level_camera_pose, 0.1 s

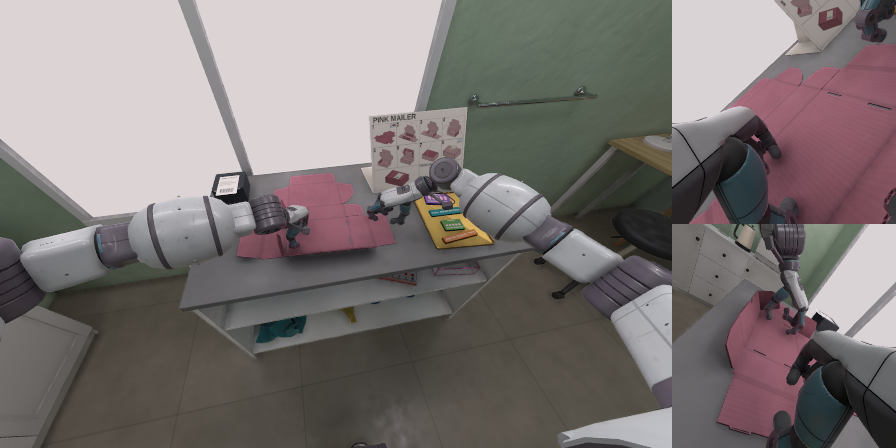R 169 594 539, -20 98 1, -98 -20 6, 25, tips 24 27 133, 25 91 136, 8 54 93. L -125 623 494, 0 100 0, -22 1 -98, 38, tips 21 -19 143, 22 -100 145, 8 -54 93. Base. Head -8 49. Camera 636, 0 75 66, 100 0 0
R542649385480598501402480506025t500500500i500500500m500500500 L469656374500600500478501402038t500500500i500500500m500500500 B500500500 E500500

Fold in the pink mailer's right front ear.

R547652386475597502404475511027t500498500i500500499 L469662373500600499478499403039t503503502i500502501
